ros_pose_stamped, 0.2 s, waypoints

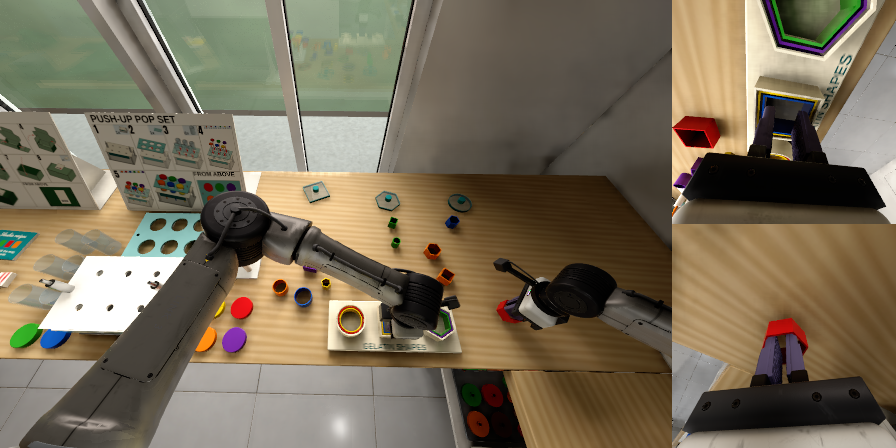R 391 -422 46, 0 0 -100, 79 -61 0, 9. L 339 -123 60, 0 0 -100, -100 -8 0, 24. Base. Camera 229 7 625, 54 5 -84, 10 -100 0
right_pose: {position: {x: 0.3911, y: -0.4216, z: 0.0463}, orientation: {x: 0.898, y: 0.441, z: 0.002, w: 0.001}}
right_gripper: {position: 0.0092}
left_pose: {position: {x: 0.3390, y: -0.1234, z: 0.0597}, orientation: {x: -0.734, y: 0.680, z: -0.001, w: 0.000}}
left_gripper: {position: 0.0240}
base: {forward: 0.0000, left: 0.0000, turn_left: 0.000}

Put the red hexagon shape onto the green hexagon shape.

right_pose: {position: {x: 0.3879, y: -0.4089, z: 0.0833}, orientation: {x: 0.907, y: 0.421, z: 0.002, w: 0.001}}
right_gripper: {position: 0.0130}
left_pose: {position: {x: 0.3644, y: -0.1049, z: 0.0727}, orientation: {x: -0.740, y: 0.673, z: -0.001, w: 0.000}}
left_gripper: {position: 0.0130}
